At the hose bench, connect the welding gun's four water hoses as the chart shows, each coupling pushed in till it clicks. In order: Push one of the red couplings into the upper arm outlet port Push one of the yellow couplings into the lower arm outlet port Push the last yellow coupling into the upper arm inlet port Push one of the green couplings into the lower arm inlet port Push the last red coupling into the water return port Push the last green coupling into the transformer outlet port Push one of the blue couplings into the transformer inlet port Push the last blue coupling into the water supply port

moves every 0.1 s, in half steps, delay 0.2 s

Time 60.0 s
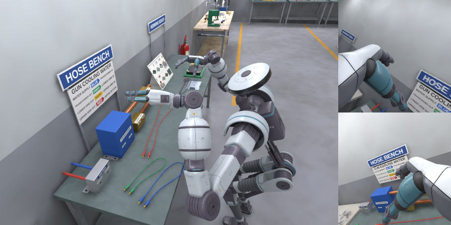C535 R524649595446546429416466542119t521487652i530630654m506630655e623724678 L459622461423529557564541565119t521513652i530370654m506370654e525708375

hold
R500496500 L500496500
R502486500e506484501 L502486498e498490502
R502474500e510468501 L504474498e495482505
R502462500e512456501 L504462498e495470507
R502454500e508450499 L502454500e500456502
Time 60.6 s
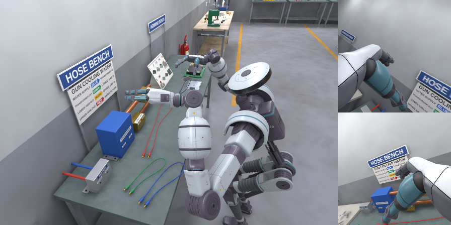C535 R524646595446546429416466542119t521487652i530630654m506630655e624720678 L460619460423528557564541566119t521513652i530370654m506370654e525705375

R502442500500500502500e504442500 L502442500500500502500e504442498
R502444500e502446500 L502444500e503444496
R502454498e502454498 L502456500e500458500
R500460498e504458498 L500460500e497466504
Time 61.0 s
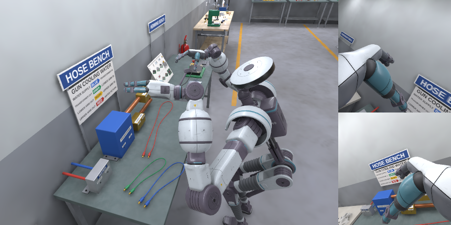C535 R524635595446545429416465542119t521487652i530630654m506630655e625709678 L460608460423528557563541566119t521513652i530370654m506370654e525694374

R500462500e508458497 L500462500e493468509
R500458500e508456497 L500458500e493466509
R502456500e508454497 L502456500e491466511
R502454500e508452497 L502454500e491464511
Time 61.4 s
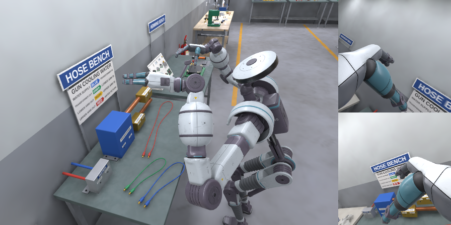C535 R524624595446545429416465542119t521487652i530630654m506630655e626700678 L460598460423528557563541566119t521513652i530370654m506370654e524687376

R502456500e510454497 L502456500e491466511
R500456500e512452497 L500456500e492468513
R500458500e514452496 L500456500e490470515
R500456500e513452494 L500456500e488470518
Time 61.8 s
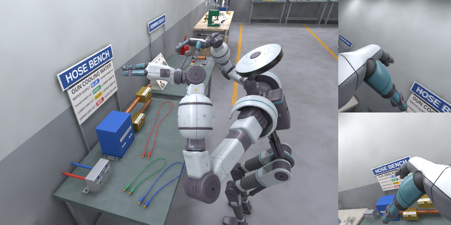C535 R525616595446545429416465542119t521487652i530630654m506630655e628689677 L461589460423528557563541565119t521513652i530370654m506370654e523679378

R500456500e513452494 L500456500e486472522
R500458500e515452494 L500458500e487474524
R498468500e519458494 L496466502e487482526
R496478502e523464491 L495478505e489492527
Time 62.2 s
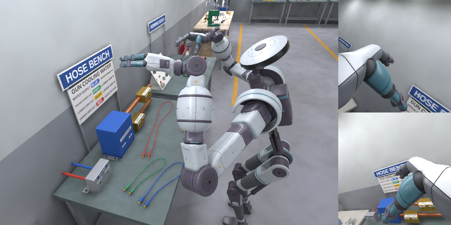C535 R525606594446545429416465542119t521487652i530630654m506630655e630679676 L461579460423528557563541565119t521513652i530370654m506370654e520673383

R495492505e521478493 L493492505e489504529
R495504505500500498500e512492497 L493502505500498498500e489510524
Le492506513
L500498500500500500500
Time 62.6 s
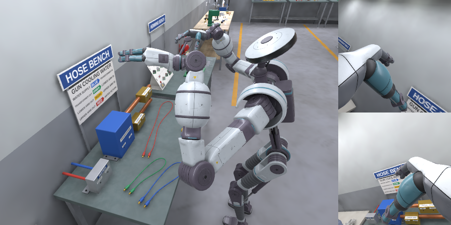C535 R524605595446546429416466542119t521487652i530630654m506630655e635674674 L459578461423528557564541566119t521514652i530370654m506370654e518674388

R502494498
hold
hold
Ri498500500m500485500
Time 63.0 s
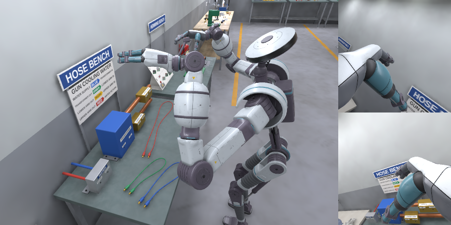C535 R524605595446546429416466542119t521487652i530630654m506630655e635674674 L459578461423529557564541566119t521514652i530370654m506370654e517674389

Ri495500500m500452488
Ri493500499m502431459
Ri494500499m503445442
Rm503474454
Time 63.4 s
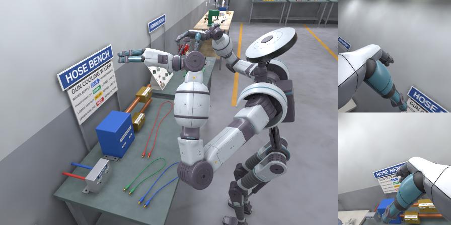C535 R524605595446546429416466542092t521486652i524629653m507567628e635674674 L459578461423529557564541566119t521514652i530370654m506370654e517674389

hold
Rm500499494
hold
R500500500
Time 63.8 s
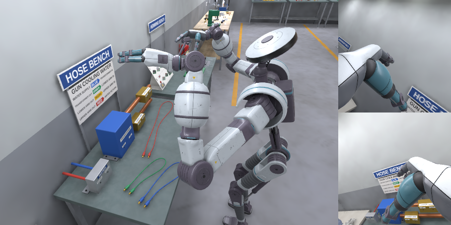C535 R524605595446546429416466542085t521486652i522629653m508554594e635674674 L459578461423529557564541566119t521514652i530370654m506370654e517674389

R500500498498500500500
R497502492494498497500
R492504487489494495500
R487506479481490492500e485508496
R485510472475486489500e483510496
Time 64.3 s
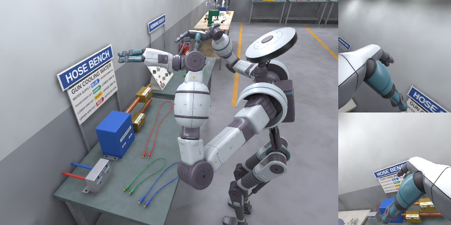C535 R523605594448544426414469541085t521486652i522629653m508554593e633675674 L460578461423528557564541566119t521514652i530370654m506370654e517674389

R482510464468484486500e479514494
R479510460460482483500e473518489
R477508456453480479500e470522487
R474512453449478474500e466526484
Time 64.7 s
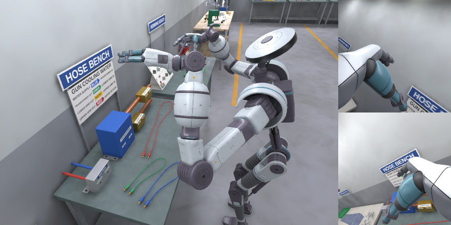C535 R520606586461529412408487536085t521486652i522629653m508554593e629678672 L459578461423528557564541566119t521514652i530370654m506370654e517674389

R470510451442476469500e462528482
R466508452437474465500e459530479
R460508454433474460500e457534475
R455506457428474454500e454534471
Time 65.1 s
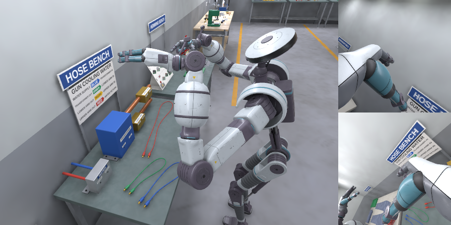C535 R514607575481496402404520518085t521486652i522629653m508554593e621684669 L459578461423529557564541566119t521514652i530370654m506370654e517674389

R447512460423472447500e454540469
R437516463418472441500e452540466
R428524468418472435500e451542462
R416534472415470432500e451544458
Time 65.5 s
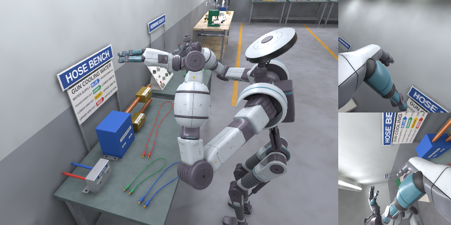C535 R504607567489448415419554477085t521486652i522629653m508554593e610692662 L459578461423529557564541566119t521514652i530370654m506370654e517674389

R406546471415470426500e450544454
R397564468414470420500e452544449
R393582465415472415500e453544447
R388602457417472411500e455542445
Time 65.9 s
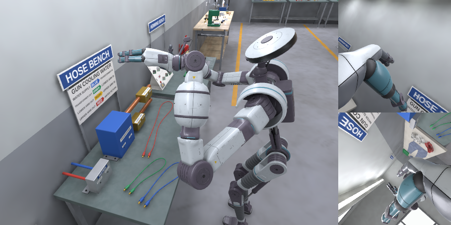C535 R479617562460417461469552420085t521486652i522629653m508554593e599701652 L459578461423529557564541566119t521514652i530370654m506370654e517674389

R389624447416472407500e457540443
R393642434416472405500e458540439
R404660421418474403500e460540436
R418674405422476403500
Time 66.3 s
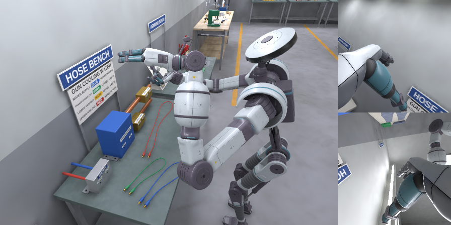C535 R454646552415447493509499400085t521486652i522629653m508554593e590711638 L459578461423529557564541566119t521514652i530370654m506370654e517674389

R435684391424478400500
R453692381428480400500
R475690372430484400500
R492674386432490401500
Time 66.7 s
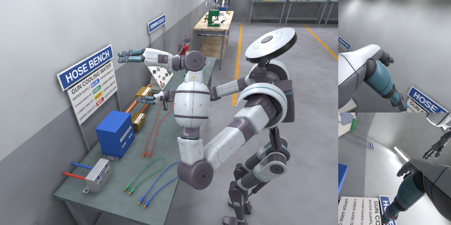C535 R441683531400505492504446416085t521486652i522629653m508554593e582720623 L459578461423529557564541566119t521514652i530370654m506370654e517674389

R502630429439500409500
R503580477446512422500e492506481
R506552503451518431500e497502490
R511544509454520435500e499506492
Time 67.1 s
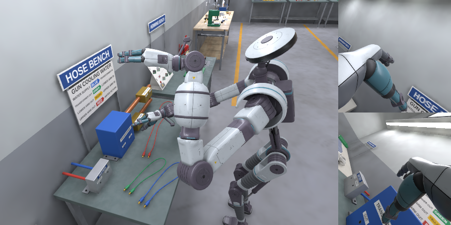C535 R441715514422558475460424449085t521486652i522629653m508554593e579725612 L459578460423528557564541566119t521514652i530370654m506370654e517674389

R513540507456520439500e499506492
R515538504459522442500e499508490
R516534502464522448500e501506490
R520532500466522452500e501506490
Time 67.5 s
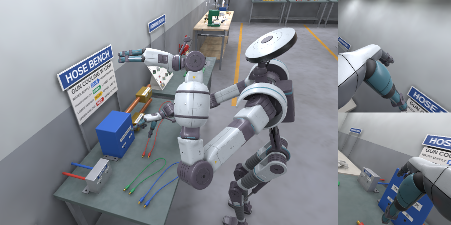C535 R445726515452578460419443486085t521486652i522629653m508554593e579727611 L459578461423528557564541566119t521514652i530370654m506370654e517674389

R520528500468522455500e499506490
R520528500473520459500e499506490
R520524500477518462500e499504492
R518520500480516466500e497502494
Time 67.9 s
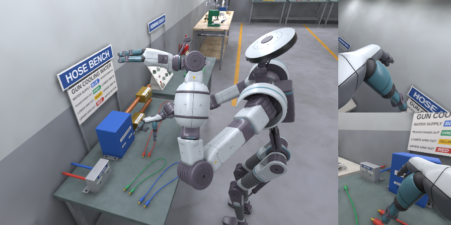C535 R450732514469580448406468507085t521486652i522629653m508554593e579728609 L459578461423528557564541566119t521514652i530370654m506370654e517674389

R516516500485514472500e497502494
R514514500487512475500e497500494
R512510499490510481500e498498496
R512510499492508485500e500500498
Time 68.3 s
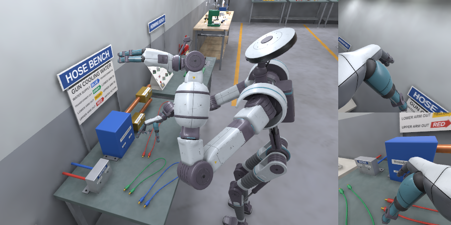C535 R454735514480578440403490520085t521486652i522629653m508554593e579729607 L459578461423528557564541566119t521514652i530370654m506370654e517674389

R508506499495506489500 L500500500
R504502500
hold
hold
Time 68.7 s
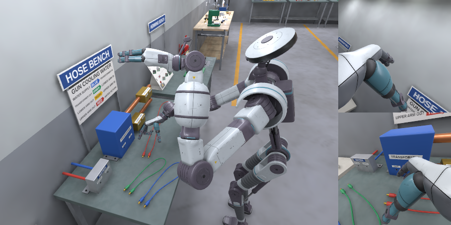C535 R456736513484576438403500525085t521486652i522629653m508554593e579729607 L459578461423528557564541566119t521514652i530370654m506370654e517674389

hold
R500524500t500501500i500493502
R500550500500500498500t500504501i500488502
R500570500t500507501i500486501
R498570500t500509501i500488500e519522494
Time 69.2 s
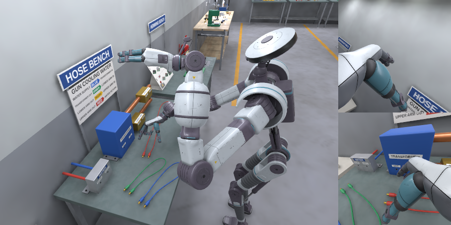C535 R456742513484577438403500525080t522488652i522623654m508554593e581731606 L460578461423528557564541566119t521514652i530370654m506370654e517674389

R500566500t500511500i500490500e518518496
R500552502t499511500i499490500
R500528502t500511500i500490494
R500510500t500510500i501489488
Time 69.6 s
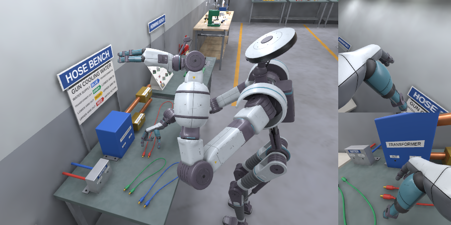C535 R456755513485577438403501525060t522501653i522607654m508554593e584735604 L459578461423528557564541566119t521514652i530370654m506370654e517674389

Rt501509498i503490484
Rt501510492i503491487
Rt502511484i502492493
Rt501510482i501491497
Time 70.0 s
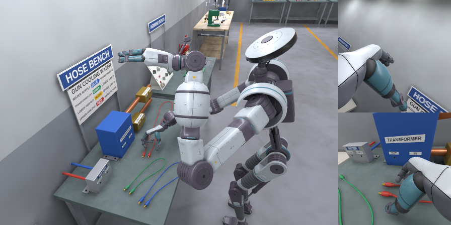C535 R456756513484577438403500525042t522512652i524594640m508554593e584735604 L459578461423528557564541566119t521514652i530370654m506370654e517674389

Rt501509488i501494499
Rt500509495i500495500
Rt500510499i500498500
hold
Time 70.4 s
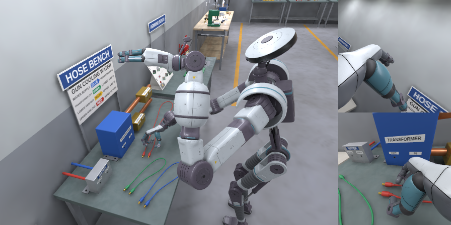C535 R456756513484577438403500525024t524525634i526584635m508554593e584735604 L459578461423528557564541566119t521514652i530370654m506370654e517674389

Rt501499499i501496499m500500499
Rt500495500i500499500
Rt500499500
Rt500503500
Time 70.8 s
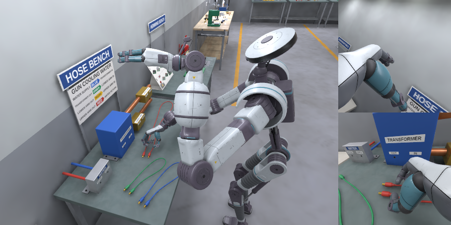C535 R456756513484577438403500525016t524531633i526581635m508554593e584735604 L459578461423528557564541566119t521514652i530370654m506370654e517674389

R500514496500496500500t500505500i500501500
R497532488500490500500t501505498i501495498m500500499
R496542486500490500500t500501500i500501500m500500501
R496538486498494500500m500500501
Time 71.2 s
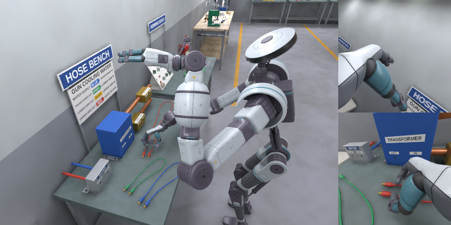C535 R456760512486577437402500522013t524534633i526581635m508554592e584735604 L460578461423528557564541566119t521514652i530370654m506370654e517674389

R496528484i499503501
R495514476
R495504472
R497502472e488498483
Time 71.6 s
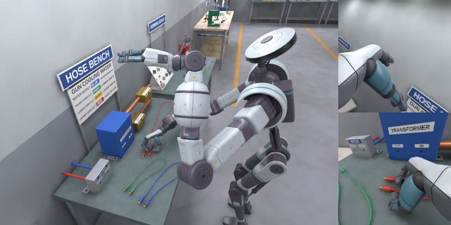C535 R455765509488576436402501519014t524534633i526582635m508554593e583737601 L459578461423529557564541566119t521514652i530370654m506370654e517674389

R495504474
R496510480
R499512488
R499506494
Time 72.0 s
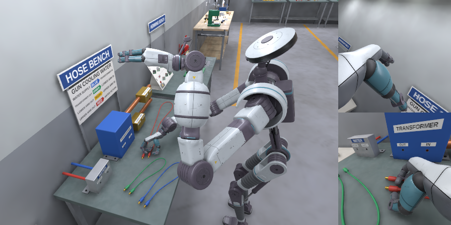C535 R454766504488576436402500519014t524534633i526582635m508554593e582737597 L460578461423528557564541566119t521514652i530370654m506370654e517674389

hold
Ri500500501
hold
Rt500502500i500499501
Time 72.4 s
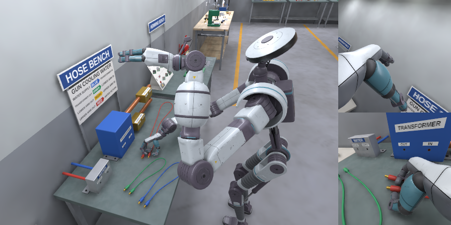C535 R454767503487576436402500520014t524534633i526582635m508554593e582737596 L460578461423528557564541566119t521514652i530370654m506370654e517674389

Rt500505500i500496500
R500504496i501495500
hold
R502504496t500502500i501496500
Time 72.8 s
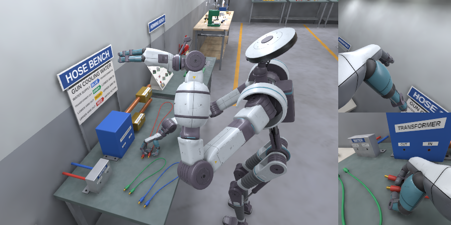C535 R454766503487576436402500520010t524537633i526580635m508554593e582737596 L460578461423528557564541566119t521514652i530370654m506370654e517674389

Ri500496501
Rt500501500i500496501
Rt500503500i500495500
Rt500504500i500501500
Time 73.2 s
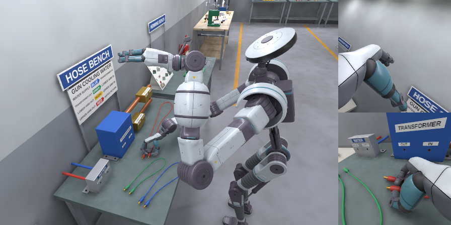C535 R454766503487576436402500520005t524540633i527574636m508554593e582737596 L460578461423528557564541566119t521514652i530370654m506370654e517674389

Rt500501499i500498499
Rt500504498i501494498m500500497
Rt501507496i502491496m500499496
R500504498t501508496i502491496
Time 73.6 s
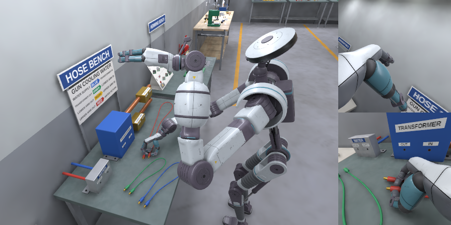C535 R454766503487576436402500520003t524541633i527574635m508554593e582737596 L460578461423528557564541566119t521514652i530370654m506370654e517674389

Rm500500496
R500488498m500500496
R500470498m500500496
R498452498t500507497m500500496
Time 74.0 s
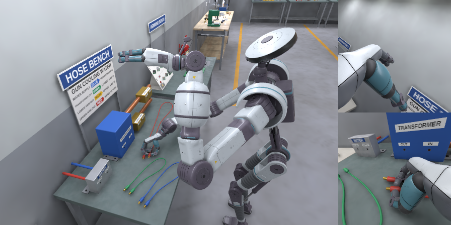C535 R454766503487576436402500520002t525541633i527573635m509554588e582737596 L460578461423528557564541566119t521514652i530370654m506370654e517674389

R500444500t500505499i500495498m500500496
R502458500t500503499i500496498m500500496
Rm500501497
hold
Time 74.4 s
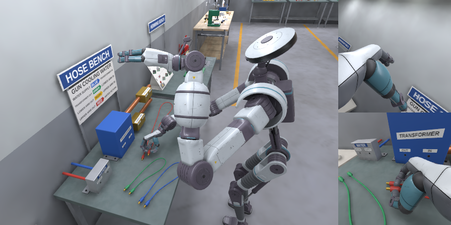C535 R454756503488576436402500519002t524541633i527573636m509554582e579734598 L459578461423528557564541566119t521514652i530370654m506370654e517674389

R498500500m500502499
hold
hold
R528486517502510498500t500505498i501495498e520508518
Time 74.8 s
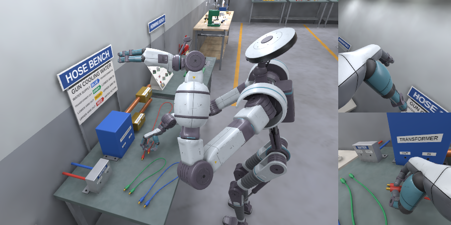C535 R454756503488576436402501519003t524541633i527573635m509555580e579734598 L459578461423528557564541566119t521514652i530370654m506370654e517674389

R558472533502520496500t501508497i502492496m500499501e542522529
R578462549502526496500t501511496i502489495m500499500e558532533
R587458556499530494500t501513494i502487493m500500499e562534531
R586454564499532494500t502515493i503485492e560528529
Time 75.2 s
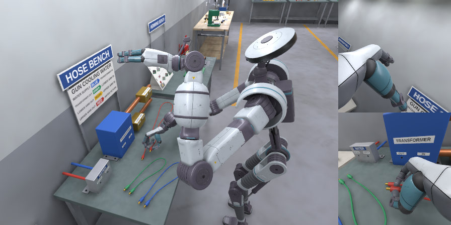C535 R464751509482577439405502531002t524541633i527573636m509555580e587738602 L459578461423528557564541565119t521514652i530370654m506370654e517674389

R581460569501534492500t502517491i504483490e555524526
R570464578501536490500t502519491i503482489e547516523
R560466583501538490500t502521489i503480487e541512521
R549470591501540492500e533508520
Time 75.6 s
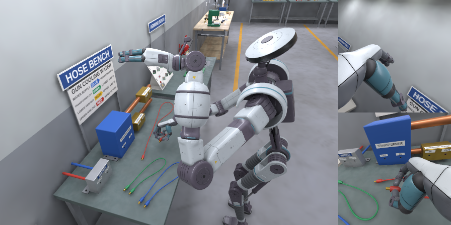C535 R479743521472578443414506550003t525541633i527572636m509556579e599744608 L460578461423528557564541565119t521514652i530370654m506370654e517674389

R539476594499540492500t502520489e526506519
R534478595499540490500e522504515
R530478597499540490500e518500514
R528478597499540492500e516500514
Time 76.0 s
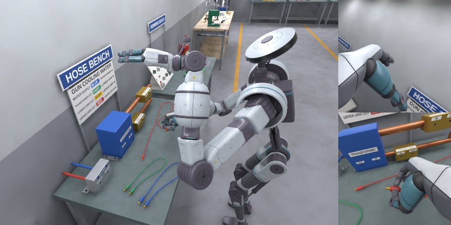C535 R489736543460579453435512575002t524542633i527572636m509556579e606746612 L460578461423528557564541565119t521514652i530370654m506370654e517674389

R528480597497540492500e514500514
R530478597497540492500e512498513
R526478600497540492500e508496513
R518478599497540492500e499492510
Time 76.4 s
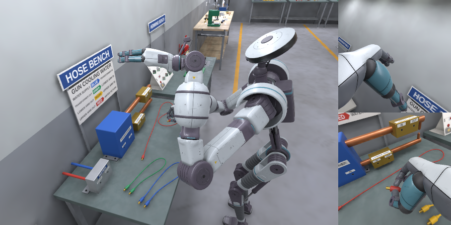C535 R495731564452580463459517590002t524542633i527572636m509556579e610746615 L459578461423528557564541566119t521514652i530370654m506370654e517674389

R506478600495540493500e489490509
R488474600495540493500e475484507
R472474600495538495500e463478507
R453470596498536496500e450470504
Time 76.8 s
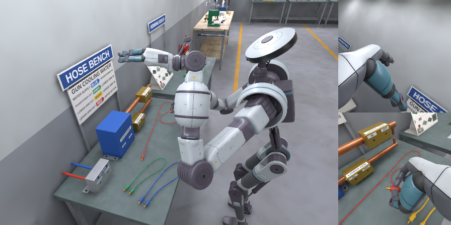C535 R497726583447580473483521596002t524542633i527572636m509556579e609744617 L460578461423528557564541566119t521514652i530370654m506370654e517674389

R441472592498532496500e442466501
R432474589498530496500e440462501
R430480589498528496500e444460503
R434486590498526498500e450462506
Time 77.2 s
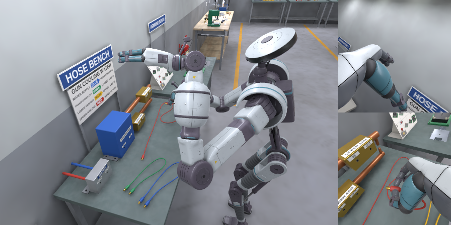C535 R487721603444581483507525597002t524542633i527572636m509556579e598737618 L460578461423528557564541566119t521514652i530370654m506370654e517674389

R440494590498524500500e459466507
R449500583498522500500e468470506
R456500572498518500500e474472505
R467504558500514500500
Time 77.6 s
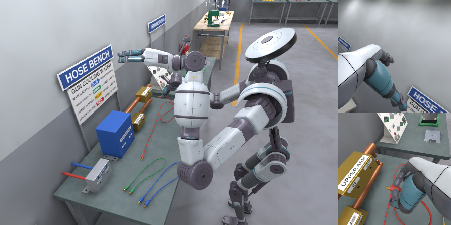C535 R474719622443582491525527593002t525542633i527572636m509556579e589730619 L459578461423529557564541566119t521514652i530370654m506370654e517674389

R477508543500510500500
R487502524
R495500509t502519490i503481488m500500499
Rt502517491i503483489
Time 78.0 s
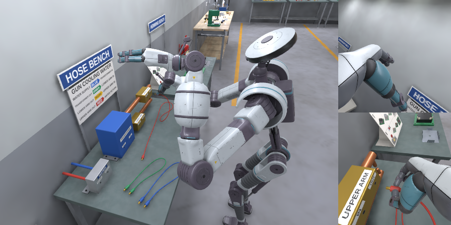C535 R467719633443582495533529590002t525542633i527572636m509556579e585726619 L459578461423528557564541566119t521514652i530370654m506370654e517674389

Rt501513494i501486492m500501498
Rt501509496i500490494
hold
R494500503500502502500m500500501
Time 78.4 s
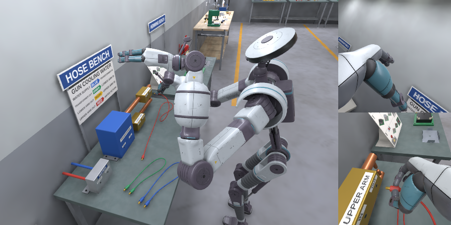C535 R467719633443582495533528590003t525542633i527572636m509556577e586726619 L460578461423528557564541566119t521514652i530370654m506370654e517674389

R482500504500506502500
R476498505500508502500
R474498505502508500500
R482500504502506500500t501511494i502488493m500499500
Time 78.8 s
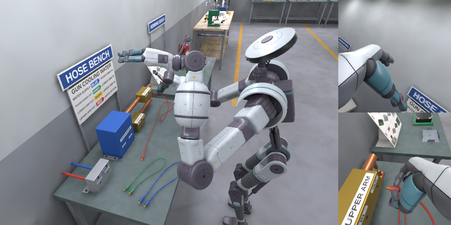C535 R464719634442581497536529589003t525541633i528572636m509557578e583725618 L460578461423528557564541566119t521514652i530370654m506370654e517674389

Rt500509496i501490495
R500500500t500510495i501489494
Rt501509496i501490494
Rt501509496
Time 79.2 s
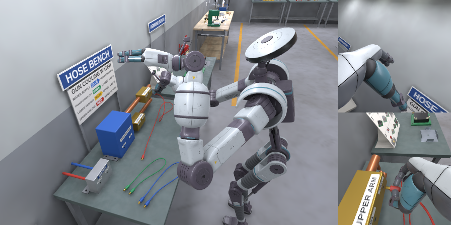C535 R462719635442582499539528588002t525541633i528572636m509556578e581724617 L459578461423529557564541566119t521514652i530370654m506370654e517674389

hold
R498500500500498500500e503496510
R494500503500496502500e506492519
R495500505498494502500e507488523
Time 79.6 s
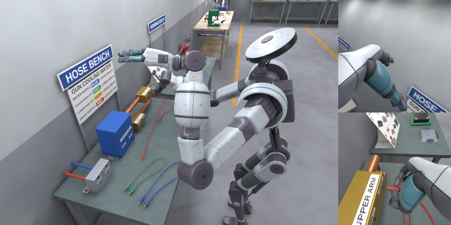C535 R462719635442581499538528588002t525541633i528572636m509556578e581724618 L459578461423528557564541566119t521514652i530370654m506370654e517674389

R495500507498494502500e507488523
R493498505t500510495i501489494e504488518
R492500503500496500500t500509496i501490495
R492498503
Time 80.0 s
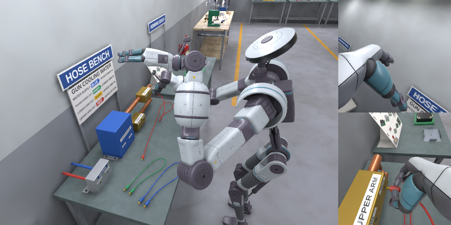C535 R460719636441581497535529589002t525541633i528572636m509556578e582721622 L460578461423528557564541566119t521514652i530370654m506370654e517674389

R492500503
R492500503
hold
R498500500t501510495i502489493
